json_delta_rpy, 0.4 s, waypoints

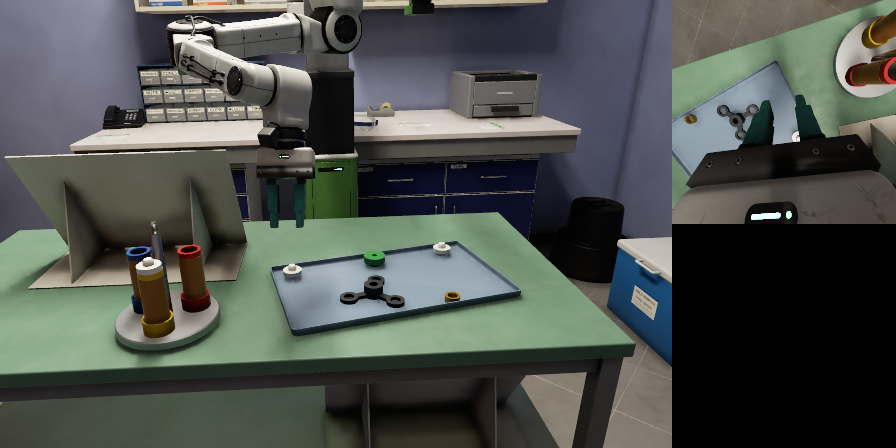R 859 -121 172, 34 -3 -94, -10 -100 0, 33. Base. Camera 1651 -83 470, -93 5 -36, 7 100 -2

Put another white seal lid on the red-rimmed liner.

{"arm": {"position": {"x": -72.6, "y": 127.3, "z": -26.8}, "rotation": {"roll": 0.0, "pitch": 0.5, "yaw": 9.1}}}
